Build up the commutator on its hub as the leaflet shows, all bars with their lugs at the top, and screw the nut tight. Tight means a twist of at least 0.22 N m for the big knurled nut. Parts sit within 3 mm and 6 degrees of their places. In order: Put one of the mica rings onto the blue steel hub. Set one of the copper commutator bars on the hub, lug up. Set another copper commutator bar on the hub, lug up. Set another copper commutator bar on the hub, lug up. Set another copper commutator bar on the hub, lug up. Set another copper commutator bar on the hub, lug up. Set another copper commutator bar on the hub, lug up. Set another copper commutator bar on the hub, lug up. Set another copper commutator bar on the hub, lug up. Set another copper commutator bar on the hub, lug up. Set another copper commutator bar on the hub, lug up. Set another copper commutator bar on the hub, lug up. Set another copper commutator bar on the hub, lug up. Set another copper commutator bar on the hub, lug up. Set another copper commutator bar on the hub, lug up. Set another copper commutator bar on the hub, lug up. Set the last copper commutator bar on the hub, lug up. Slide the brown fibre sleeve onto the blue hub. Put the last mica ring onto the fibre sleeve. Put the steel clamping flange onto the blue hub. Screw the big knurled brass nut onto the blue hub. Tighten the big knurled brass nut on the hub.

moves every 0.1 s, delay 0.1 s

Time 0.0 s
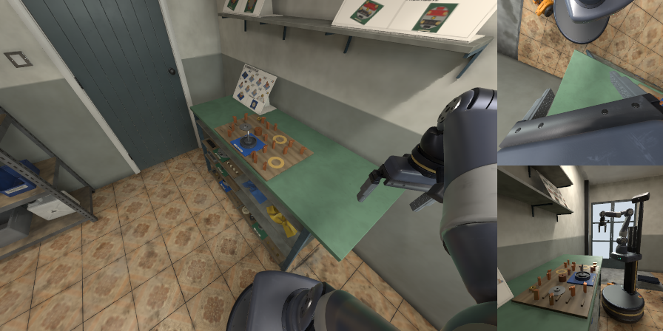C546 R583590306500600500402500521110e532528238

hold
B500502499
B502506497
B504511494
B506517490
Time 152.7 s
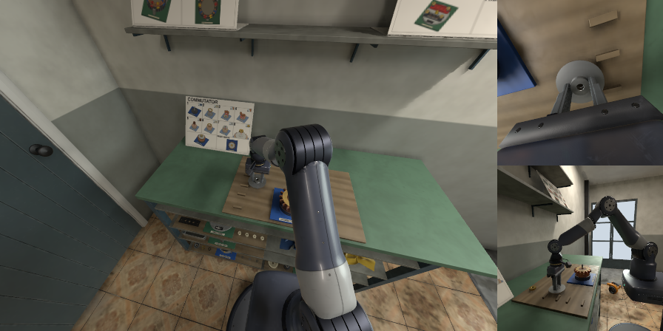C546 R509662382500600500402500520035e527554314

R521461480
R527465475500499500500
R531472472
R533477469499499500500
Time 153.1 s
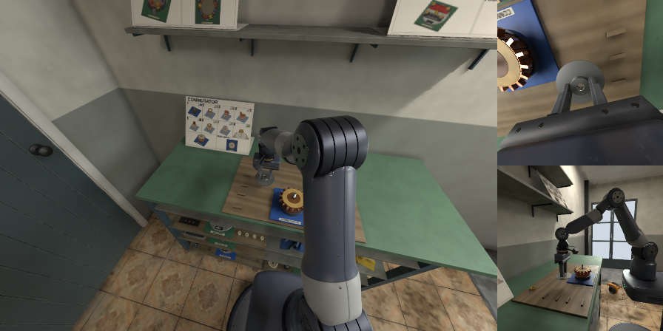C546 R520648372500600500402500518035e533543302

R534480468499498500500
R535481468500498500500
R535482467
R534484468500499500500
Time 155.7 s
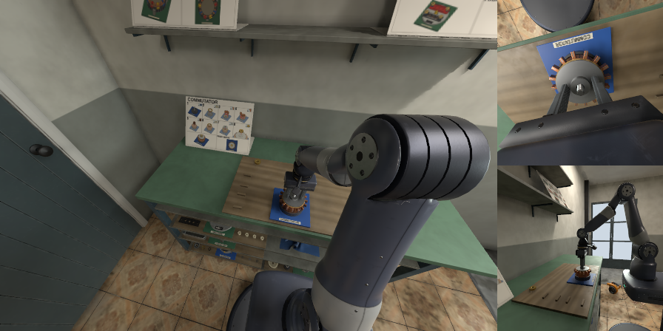C546 R546650349500600500401500515045e544534286

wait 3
R501493500
R500486501500499500507
R496486507500495500500
R491491516500489500500
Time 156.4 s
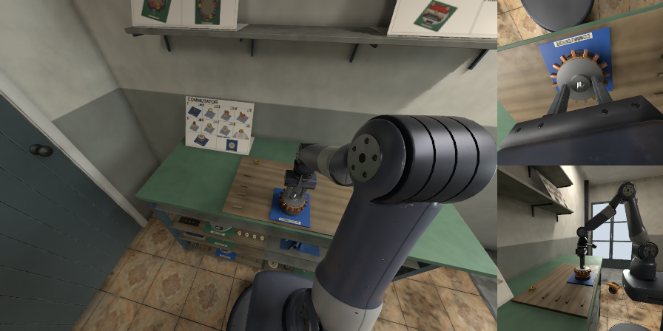C546 R545646350500600500401500513052e543533285

R485498529500482500500
R480501540500475500500
R478505545500472500500
R477506547500471500500
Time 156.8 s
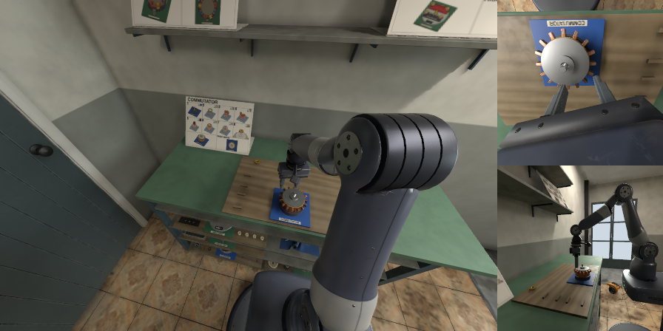C546 R538646364500600500402500482052e540539297

R477507547500471500500
R477507547501471500500
R477507547501471500500
R476506547500471501500
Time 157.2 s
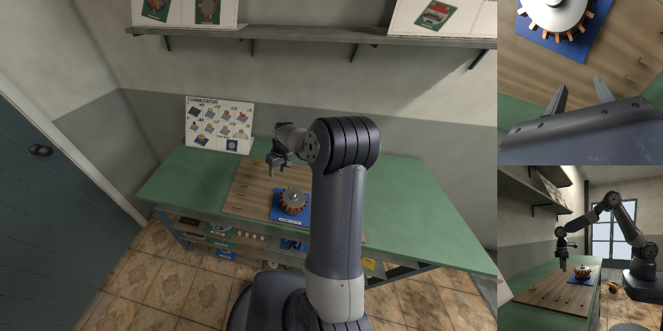C546 R528649385500600499419500442052e535551313

R477506546500471501500
R477507546501471500500
R478508544501472500500
R480510541501475501500
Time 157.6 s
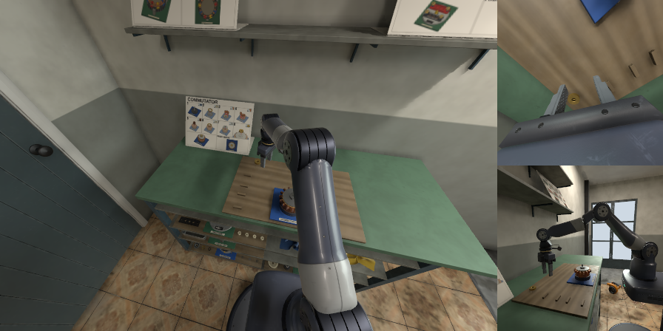C546 R517652405500600499452499412052e530570328

R484512534501479501500
R488514525501484500500
R493512514501491500500
R497510506501496500500
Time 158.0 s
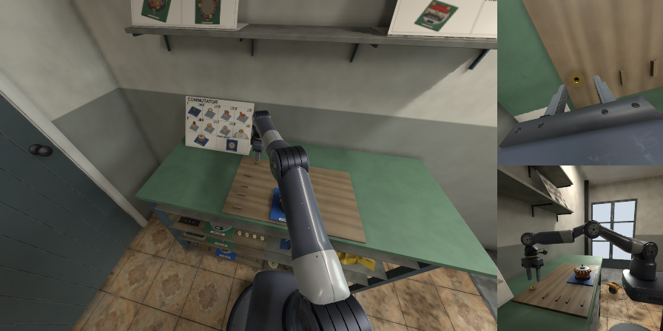C546 R510659418500600499479499402052e526591336

R500505502
hold
hold
hold
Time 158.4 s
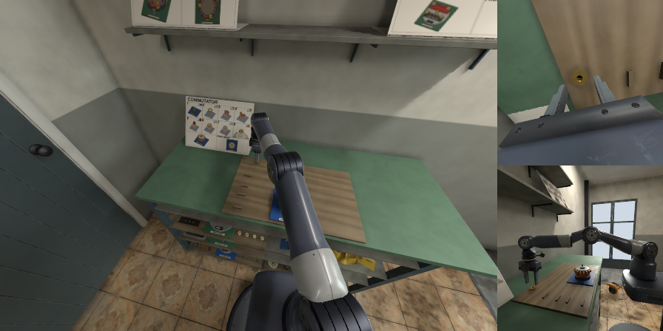C546 R510661420500600499481499402052e526593337

hold
R502507499
R503516499
R502518499
R501515499
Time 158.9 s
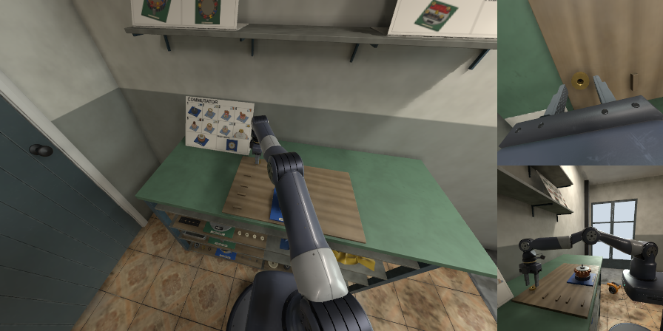C546 R510666420500600499481499402052e526594338

R501510499
R501506499
R501502499
hold
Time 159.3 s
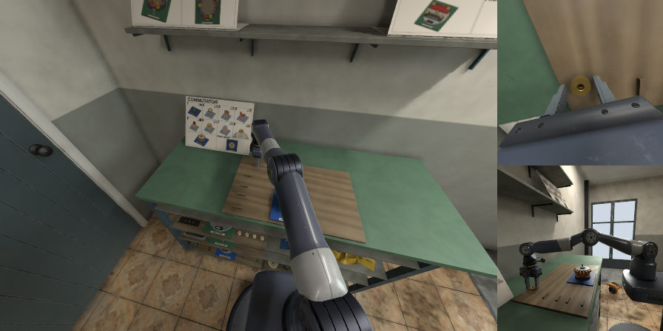C546 R511670420500600499481499402052e526596338

hold
R500499499500500501460
R500499499500500501460
R501499499500500500460
R501499499501500500463
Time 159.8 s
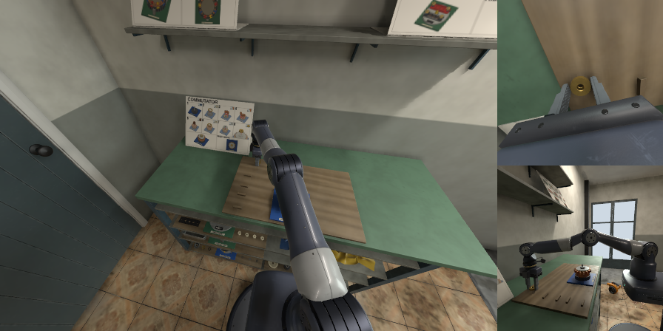C546 R510670420500600499481499402036e526596338

hold
hold
hold
hold
R501492497500499500500
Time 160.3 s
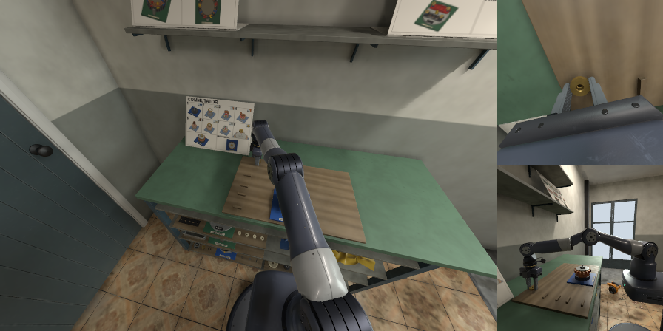C546 R510670420500600500481500402035e526595338

R503484494500497500500
R508477484500491500500
R514475473500484500500
R519476463500479500500
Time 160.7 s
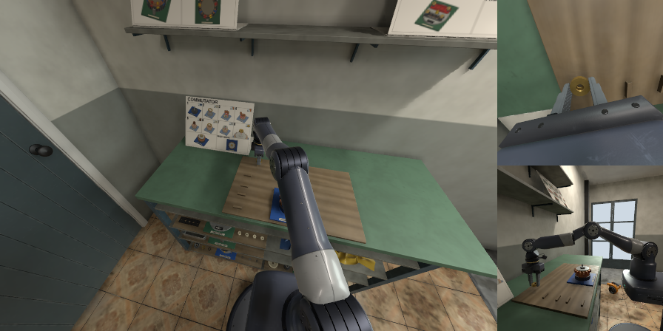C546 R514662413500600500495500400035e528580333

R521480457500476500500
R522482455499475500500
R522483455499475500500
R522484455499474500500
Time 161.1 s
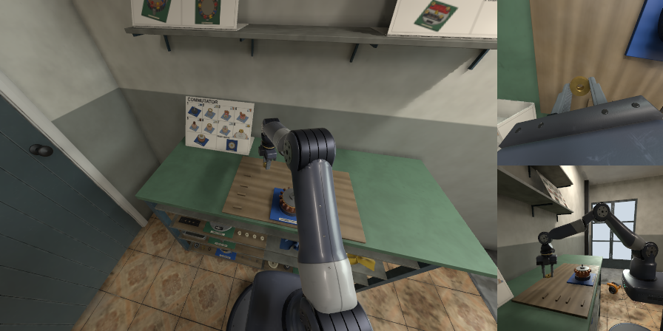C546 R523654395499600500531500405035e534558319

R522484454500474499500
R522484454500474499500
R522484455499475500500
R522484455499475500500
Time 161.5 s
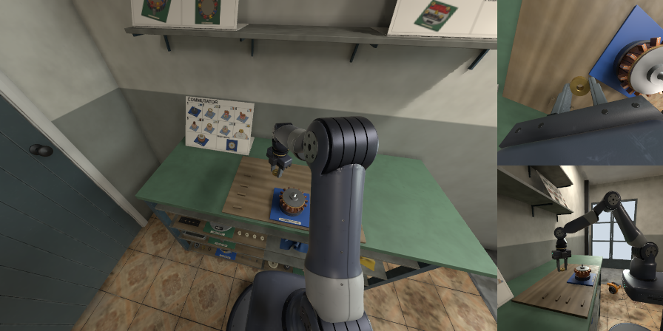C546 R532647376500600500565500424035e538543304

R522484456500475500500
R521485457500475500500
R520487460499477500500
R516491466499481500500
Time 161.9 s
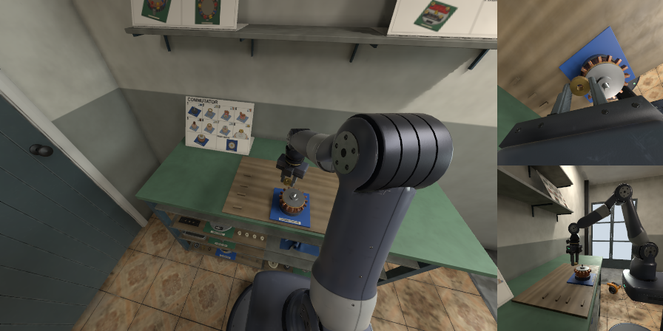C546 R541641357500600500588500453035e542534288

R513495474499485500500
R509499482500490500500
R505502490500494500500
R502502496
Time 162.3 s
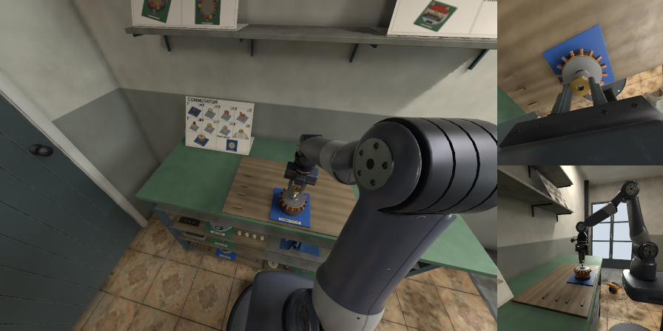C546 R545641349500600500595500468035e543532281

R501501499
hold
hold
R501499499
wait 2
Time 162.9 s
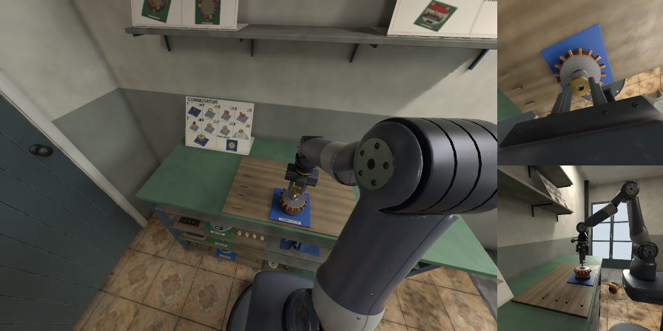C546 R546641349500600499595500469035e544532281

hold
hold
hold
R500500500
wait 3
R500501499
R500503499
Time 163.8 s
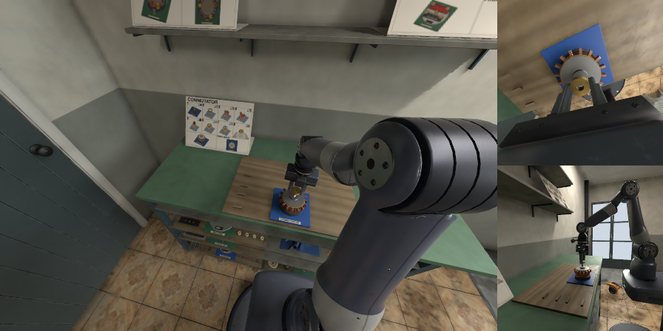C546 R546641349500600499595500469035e544532282

R500505499
R501505500
R501505500
R501506499
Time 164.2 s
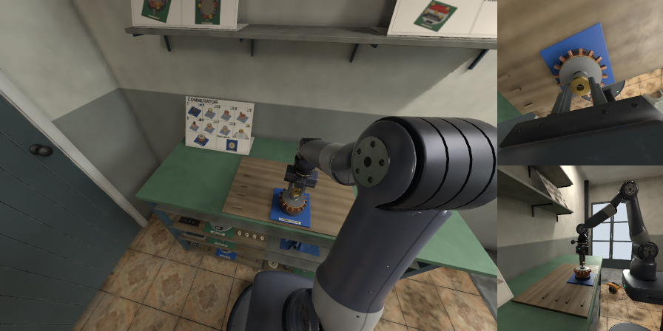C546 R546644349500600499595500469035e544532283

R500505499
R500504500
R500503500
R500502500
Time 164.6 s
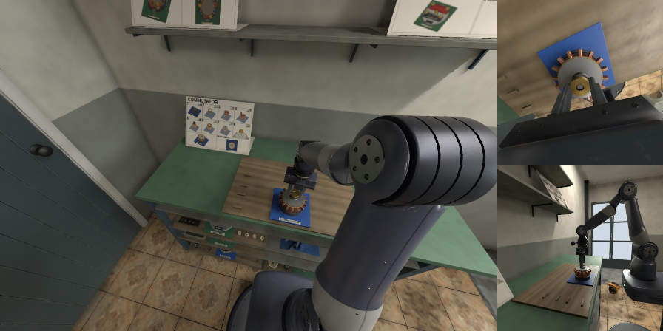C546 R546646349500600499595500469035e544533284

R500501500
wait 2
R500501500501509500500
R500501500501521500500
R500501500500536500500
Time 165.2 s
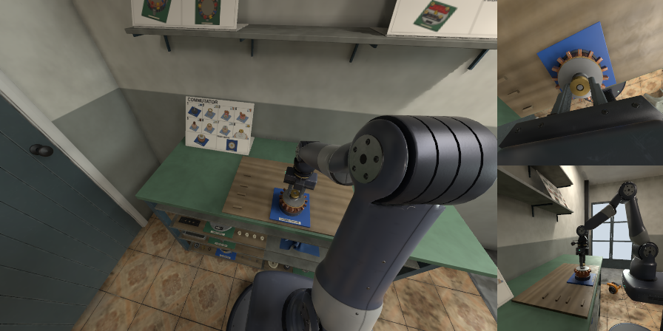C546 R546646349500600499592500460035e544533284

R500501500500548500500
R500501499500555500500
R500501499500556500500
R500501499500555500500
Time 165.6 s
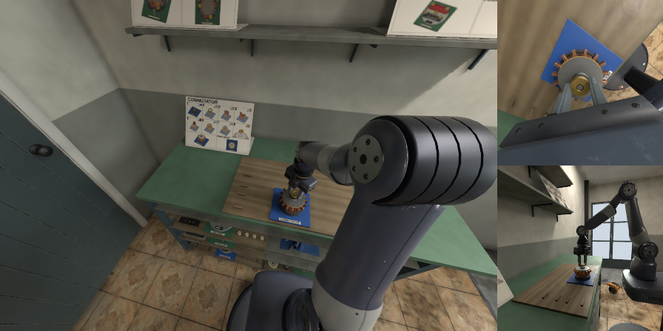C546 R546646349500600499543499409035e544533284

R500501499500556500500
R500501499500556500500
R500501499500557500500
R500501499500556500500
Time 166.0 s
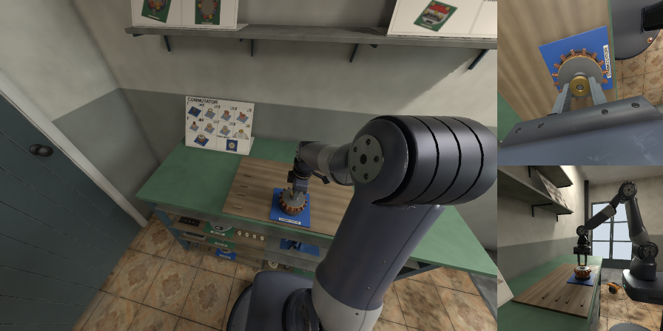C546 R546646349500600499461499408035e544533285

R500501499500556500500
R500501499500556500500
R500501499500556500500
R500501499500556500500
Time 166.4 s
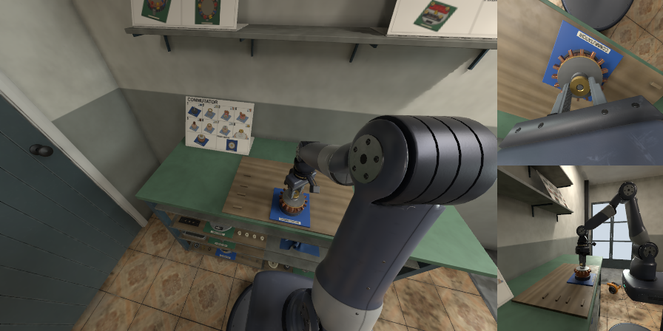C546 R546646349500600500406500467035e544533285

R500501499500556500500
R500500499500556500500
R500500499500556500500
R500500499500556500500
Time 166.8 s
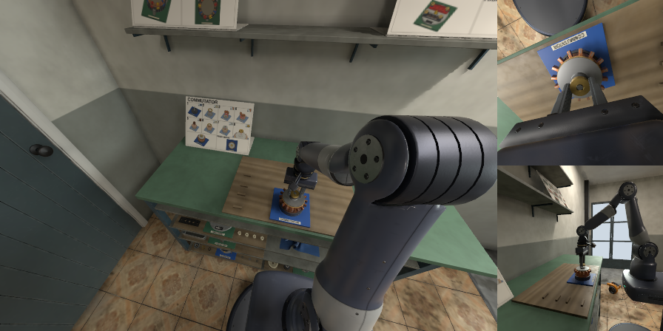C546 R546646349500600500412500548035e544533284

R500500499500556500500
R499500499500555500500
R499500499500556500500
R499500499500556500500
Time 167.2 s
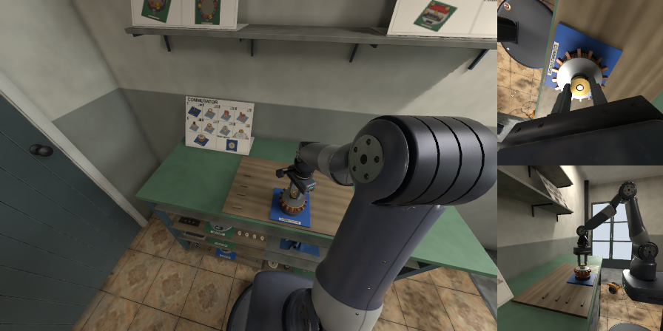C546 R546646349500600500477500597035e543533284

R499500499500556500500
R499500499500555500500
R499500499500556500500
R499500499500555500500
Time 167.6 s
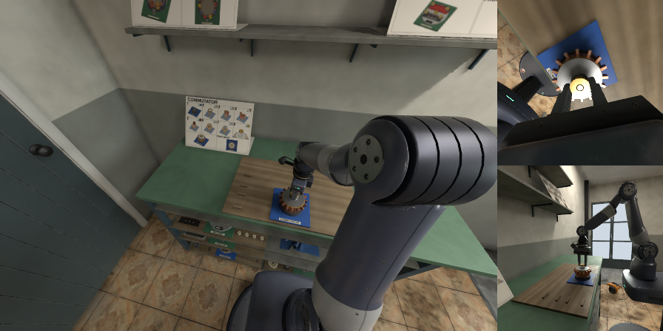C546 R546646349500600500557500582035e543533284

R499500499500553500500
R500500500500542500500
R500500500500528500500
R500500500500513500500
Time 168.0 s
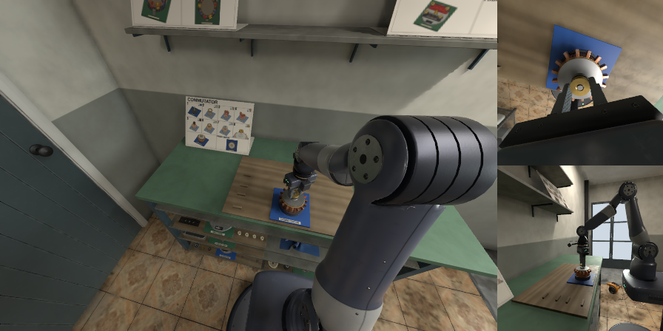C546 R546646349500600500596500527035e544533285

R500500500500504500500
hold
hold
R500500500500500500510
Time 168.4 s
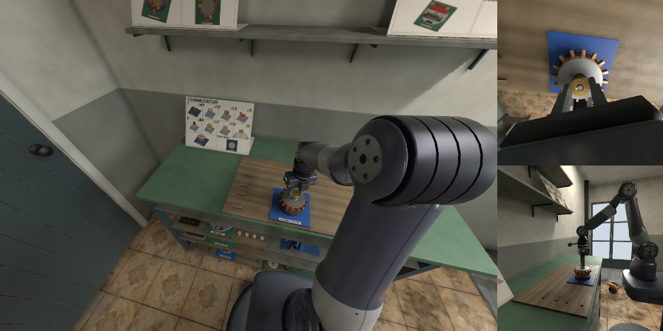C546 R546647349500600499598500519035e544533285

hold
R500500499
hold
R500499499500494500500
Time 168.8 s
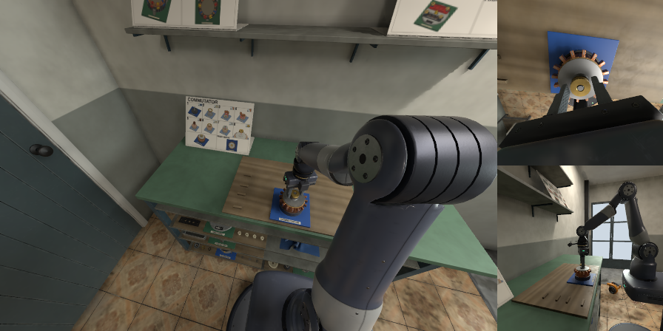C546 R546647349500600499598500519045e544533285

R500499500500483500500
R501500500500470500500
R501500499500456501500
R501500499500447501500
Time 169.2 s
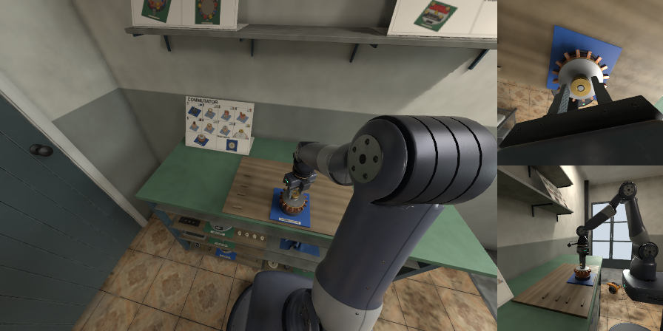C546 R546647349500600499586500551045e544533285

R500499499500445500500
R500499499500446500500
R500499499500446500500
R501500500500445500500
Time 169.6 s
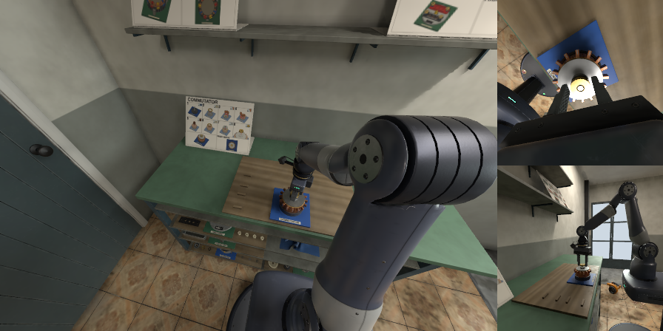C546 R546646349500600499521500598045e544533284

R501500500500445500500
R501500499500444500500
R500499499500445500500
R500499499500445501500
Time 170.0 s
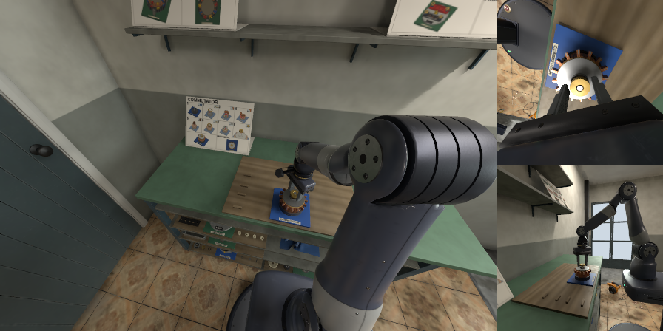C546 R546647349500600500442500581045e544533284

R500500500500444501500
R501500499500445500500
R501500499500444500500
R500499499500444500500
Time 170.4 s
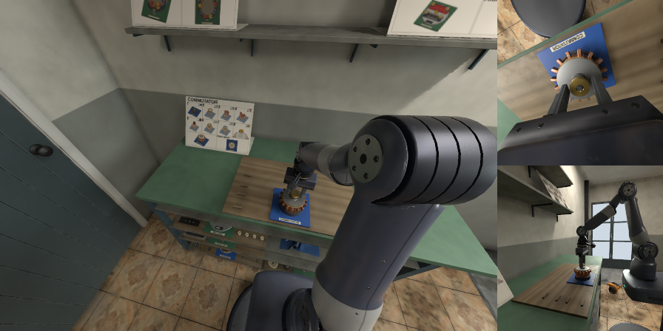C546 R546647349500600500401500511045e544533285

R500499500500445500500
R500499500500445500500
R501500499500446500500
R501500499500445500500
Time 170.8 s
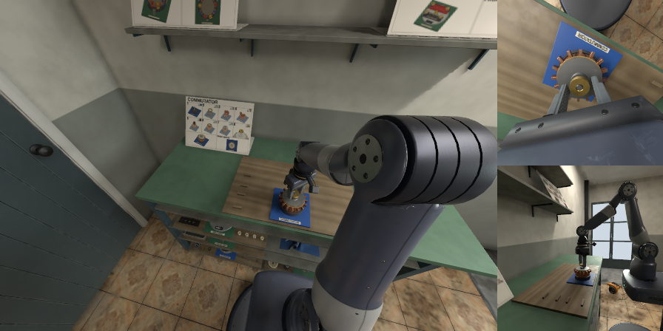C546 R545646349500600499425499434045e544533285

R501500499500444500500
R500500499500444500500
R500499499500444500500
R500499500500446500500
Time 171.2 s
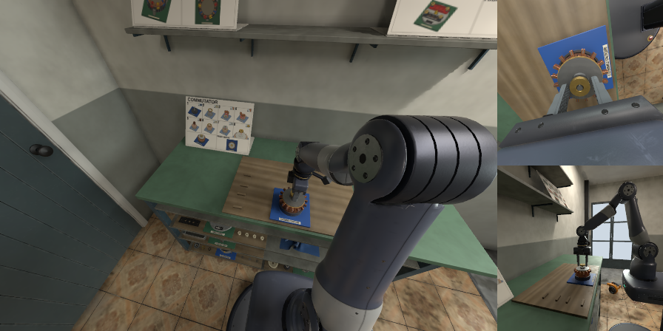C546 R546647349500600499499499400045e544533285

R501499500500445500500
R501500499500445500500
R500500499500445501500
R500500499500452501500
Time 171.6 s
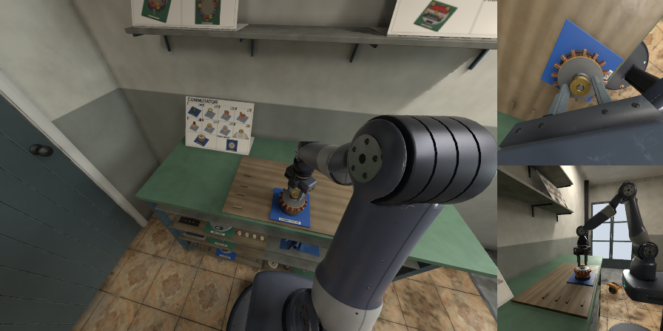C546 R546647349500600499574499433045e544533285

R501499500501464500500
R501499500501477500500
R500500499500490500500
R500500499
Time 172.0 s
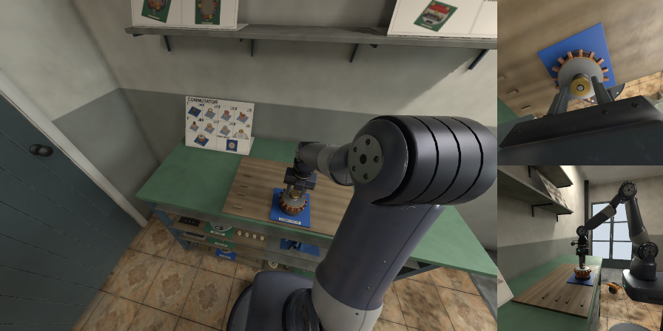C546 R546647349500600500597500474045e544533285

hold
R501499499500500500460
R501499499500500500460
R500500500500500500460
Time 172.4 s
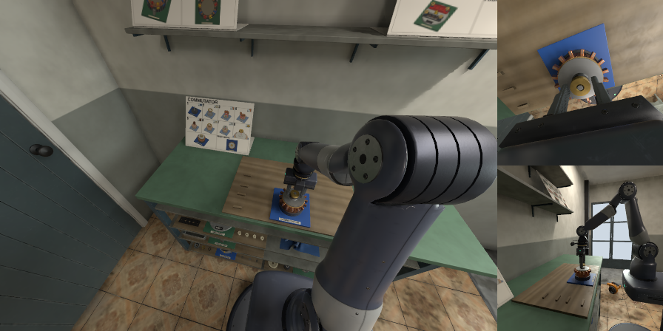C546 R546646349500600499597499475036e544533285

R500500500500500500464
hold
hold
R500500500500506500500
R500500500500516500500
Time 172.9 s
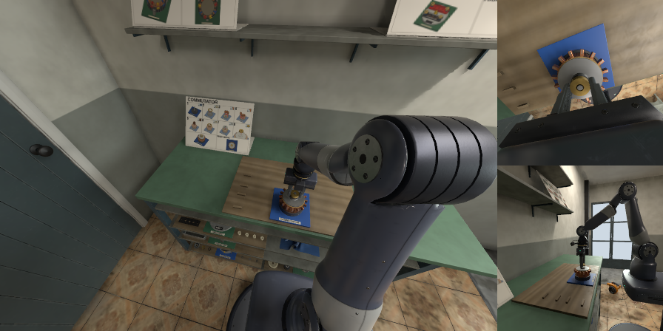C546 R546647349500600499596499471035e544533285

R500500500500530500500
R500500500500545500500
R500500500500553500500
R500500500500555500500
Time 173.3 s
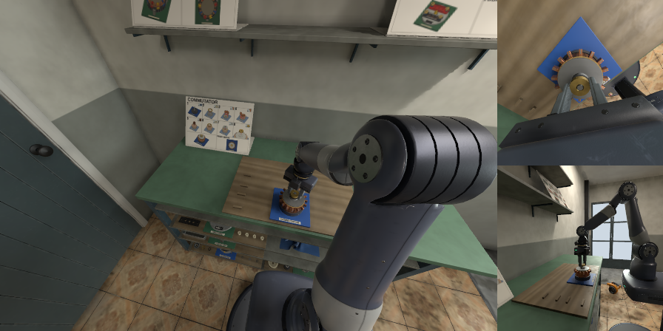C546 R546647349500600499562499422035e544533285

R500500499500555500500
R500500499500555500500
R500500499500556500500
R500500499500556500500
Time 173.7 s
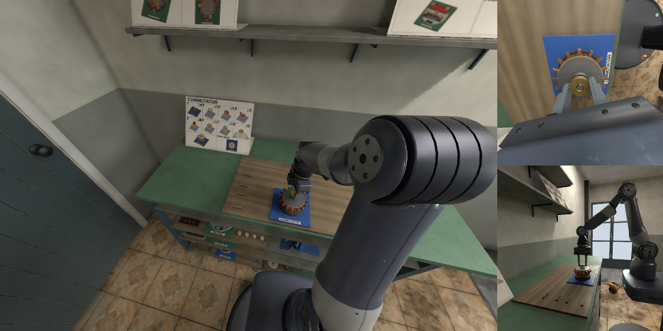C546 R545647349500600499483499401035e544533285

R500500499500555500500
R500500499500555500500
R500500499500556500500
R500500499500555500500
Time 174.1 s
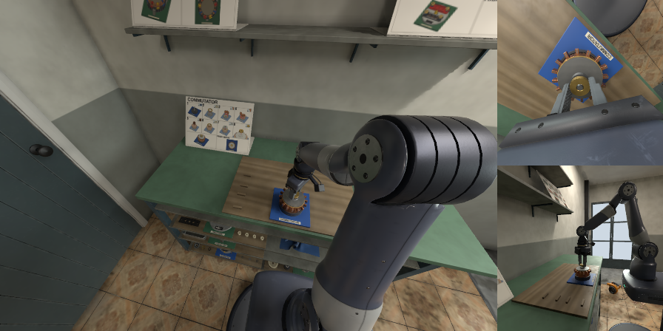C546 R546647349500600500416499446035e544533285

R500500499500556500500
R500500499500556500500
R500500499500555500500
R500500499500555500500
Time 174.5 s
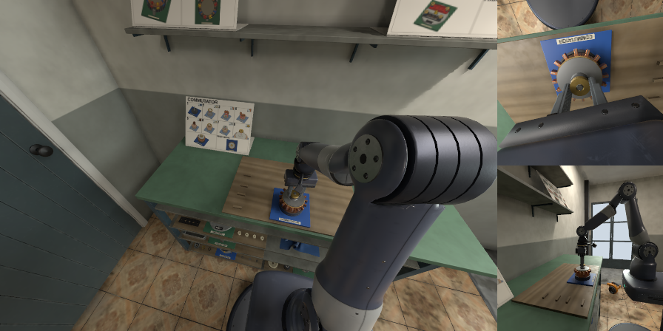C546 R546647349500600500404500527035e544533285

R500500499500555500500
R500500499500555500500
R499500499500556500500
R499500499500556500500
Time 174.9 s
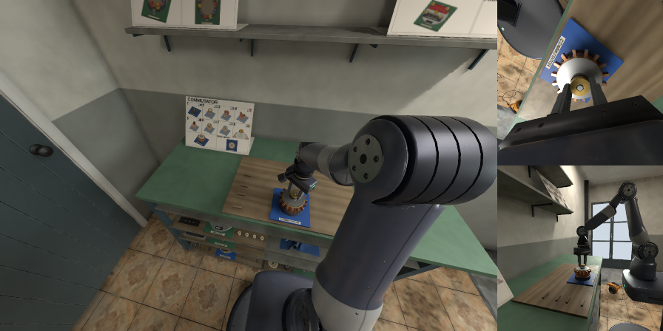C546 R546647349500600500455500589035e544533285

R499500499500556500500
R499500499500555500500
R499500499500556500500
R499500499500555500500
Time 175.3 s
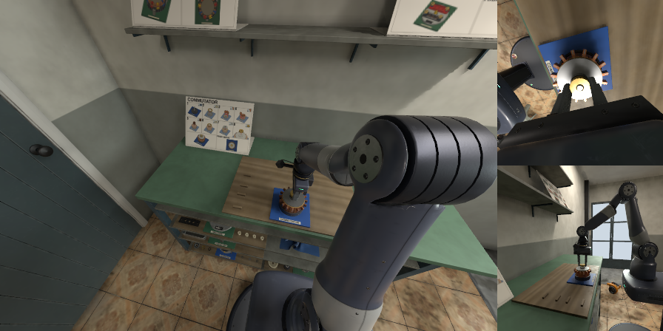C546 R546647349500600500536500593035e543533285

R499500499500555500500
R499500499500556500500
R499500500500549500500
R500500500500537500500
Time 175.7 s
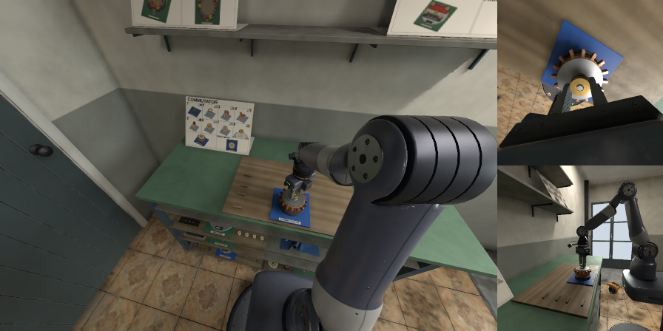C546 R546647349501600499592500539035e543533285

R500500500500523500500
hold
R500500500500502500500
hold
